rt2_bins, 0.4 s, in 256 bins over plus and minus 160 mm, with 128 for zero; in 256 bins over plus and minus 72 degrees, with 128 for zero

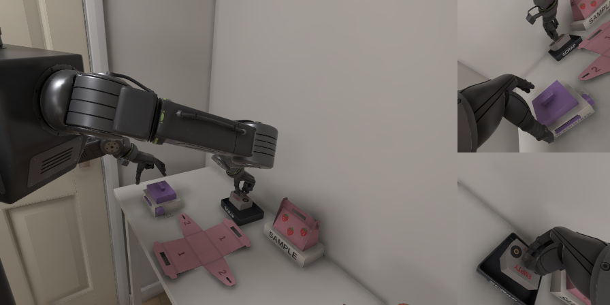R 548 -401 87, 0 1 -100, 74 -67 -1, 7, tips 13 29 104, 20 48 105, 6 49 105, -8 33 50, -18 33 45. L 462 -75 123, 11 -9 -99, -76 64 -14, 81, tips 12 11 103, 20 -88 105, 5 -89 106, -9 -34 51, -18 -33 47. Base. Camera -305 -516 639, 89 19 -42, 25 -96 9

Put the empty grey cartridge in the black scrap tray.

0 129 123 129 127 128 126 255 128 128 128 128 128 128 128 128 128 128 129 127 128 129 127 99 175 146 115 113 128 0 128 128 128 128 128 128 128 128 128 128 128 130 128 128 128 128 128 128
